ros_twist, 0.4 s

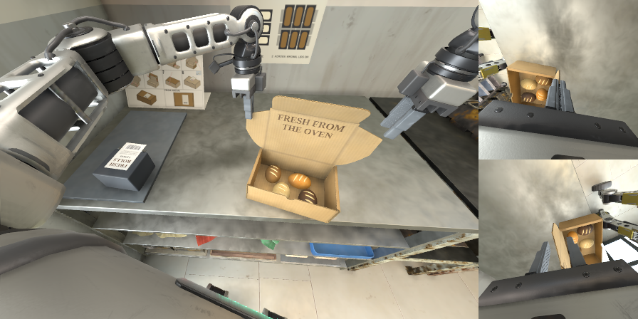R 514 -208 246, 1 11 -99, -100 5 0, 33. L 527 134 202, -3 -10 -99, 100 -4 -2, 2. Base. Head 19 49. Camera 113 25 479, 62 21 -75, 32 -95 0

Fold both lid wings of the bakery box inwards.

right_twist: {linear: {x: 0.012, y: 0.001, z: -0.043}, angular: {x: 0.01, y: 0.06, z: 0.06}}
right_gripper: {position: 0.030}
left_twist: {linear: {x: 0.000, y: 0.000, z: 0.000}, angular: {x: 0.00, y: 0.00, z: 0.00}}
left_gripper: {position: 0.000}
cmd_vel: {linear: {x: 0.000, y: 0.000}, angular: {z: 0.000}}
head: {pan: 0.00, tilt: 0.00}
